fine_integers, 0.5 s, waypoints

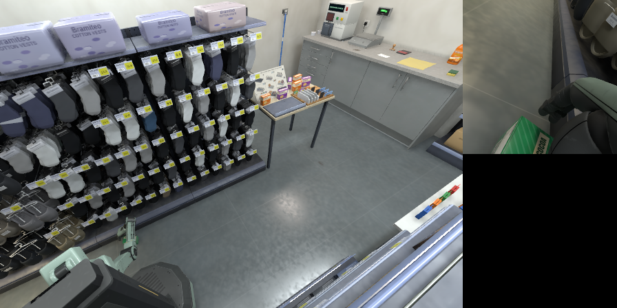R 660 -113 131, 0 0 -100, 57 82 0, 115, tips 19 -13 147, 30 125 149, 8 126 150, -14 48 80. Base. Camera -628 -334 1900, 51 -49 -71, -74 -67 -6
65986,-11304,13141,-9288,-29981,-21,11520,1942,-1312,14745,3040,12501,14916,798,12568,14989,-1370,4849,8024,0,0,0

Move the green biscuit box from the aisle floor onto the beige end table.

66197,-11228,9308,-9296,-29944,-3,10000,1941,-632,14815,3031,11783,15015,797,11594,14987,-1375,4824,8052,1,0,0
